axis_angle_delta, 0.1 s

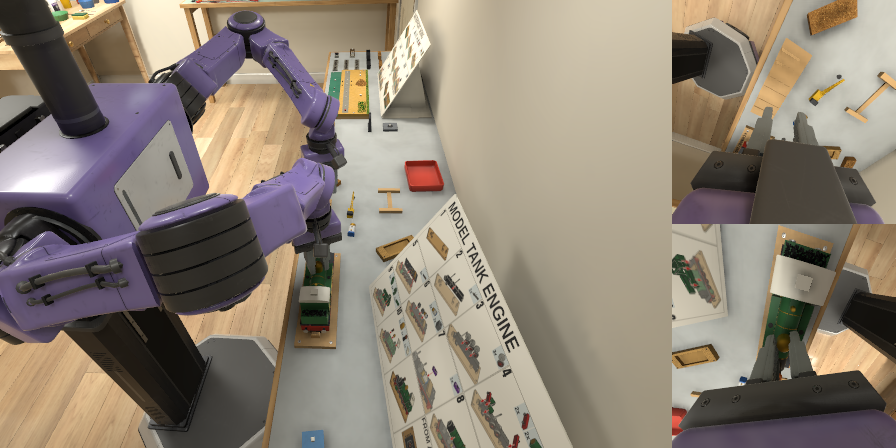R 383 23 99, 0 -1 -100, -90 -44 0, 19. L 375 261 114, 0 0 -100, 93 36 0, 33. Base. Camera 479 -485 701, -8 72 -69, 100 7 -3

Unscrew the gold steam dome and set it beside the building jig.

right position: -0.1 0.1 0.0; rotation: 0.01 0.01 1.00 38.0; gripper: 0.1
left position: 0.0 0.0 0.0
base: 0.0 0.0 0.0
